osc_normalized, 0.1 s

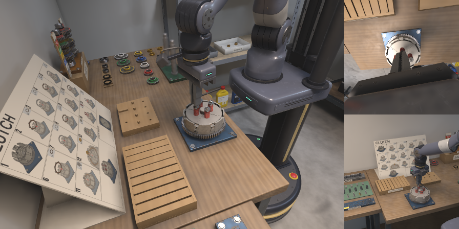R 444 187 1005, 0 1 -100, 19 -98 -1, 4. Base. Camera 635 631 1344, -20 -75 -63, -95 31 -8

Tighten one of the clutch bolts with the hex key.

[-0.001, -0.004, 0.002, 0.006, 0.005, -0.350, 0.99, 0.000, 0.000, 0.000]
